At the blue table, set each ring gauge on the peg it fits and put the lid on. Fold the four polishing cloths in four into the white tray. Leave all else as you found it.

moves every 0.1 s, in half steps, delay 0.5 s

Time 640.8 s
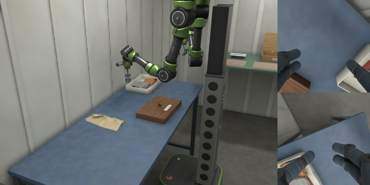C522 R594644823501600499574499433030t500476646i512523647m488523647e608638742 L473665713500600501485499599078t500548645i512453647m488453647e543635650

L470516375498464502500
L470518375498464502500t500502500i500498500m500498500
L470518375498464502500
L470518375498464500500t500502500i500498500m500498500
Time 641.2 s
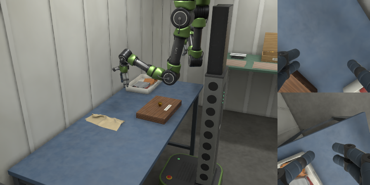C522 R594644823501600499574498433030t500476646i512523647m488523647e608638742 L467666690500600501465500594082t500550645i512451647m488451647e549637643

L470516375498464500500t500501500
L470516375498464500500t500502500m500498500
L470518377498464500500t500501500
L472520383498464500500
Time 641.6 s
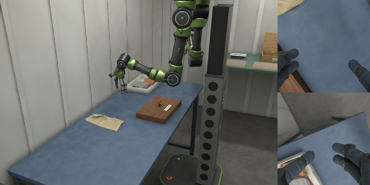C522 R594644823501600499574499433030t500476646i512523647m488523647e608638742 L462670669500600500446500584085t500552646i512449647m488449647e552638639

L472524395498468500500
L477528409498472502500
L479534425500478502500
L484534439500480502500
